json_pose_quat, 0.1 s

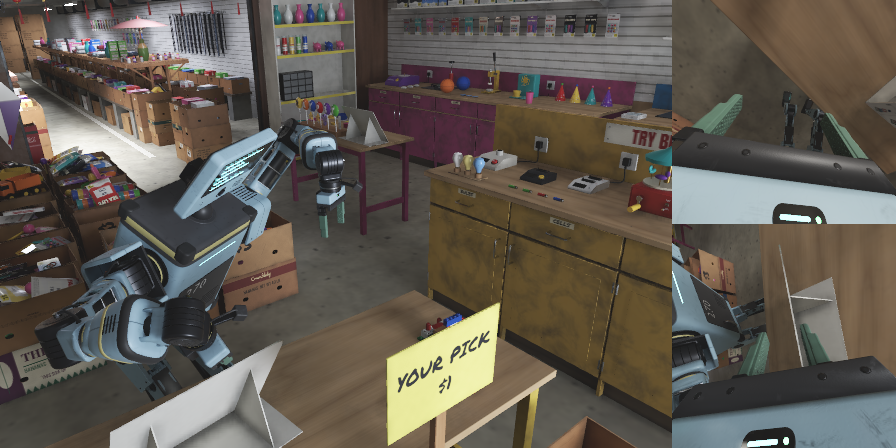R 473 -395 344, -22 62 -75, 81 -31 -49, 44. L 433 247 363, 1 0 -100, 0 -100 0, 110. Base. Camera 1096 -1093 984, -40 83 -38, 91 42 -4
{"right": {"position": [0.473, -0.395, 0.344], "rotation": [0.345, -0.806, -0.477, -0.067], "gripper": 0.044}, "left": {"position": [0.433, 0.247, 0.363], "rotation": [0.002, -1.000, -0.001, -0.004], "gripper": 0.110}, "base": [0.000, 0.000, 0.000]}

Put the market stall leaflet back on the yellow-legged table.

{"right": {"position": [0.474, -0.394, 0.345]}, "left": {"position": [0.434, 0.248, 0.362]}, "base": [-0.011, -0.018, 0.000]}
